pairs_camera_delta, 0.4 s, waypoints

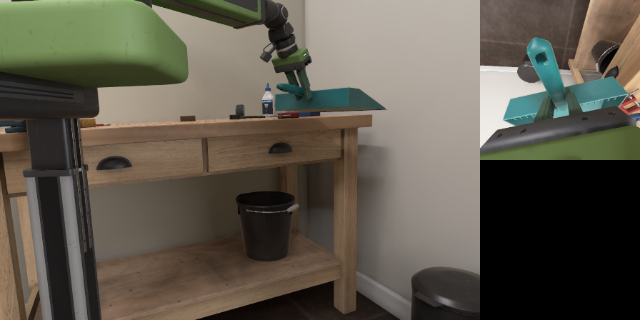R 204 -208 1068, 41 80 44, -67 -7 74, 26. Camera 1031, -4 -99 -14

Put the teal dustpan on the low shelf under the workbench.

position x=+0 y=+108 z=+11 grip=-26
